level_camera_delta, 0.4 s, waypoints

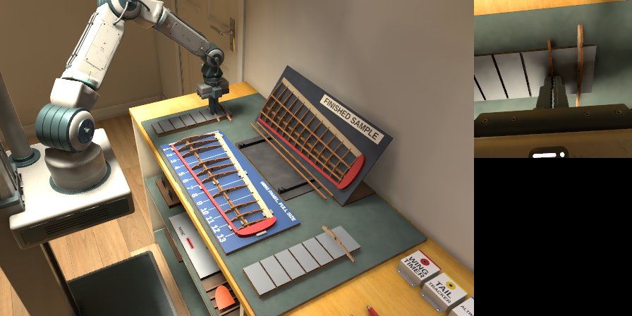R -76 757 1250, 1 100 -1, 88 -1 47, 3. Base. Camera 801, 1 62 79, 100 -2 0

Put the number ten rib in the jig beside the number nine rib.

R500489500500500500497 B500500500
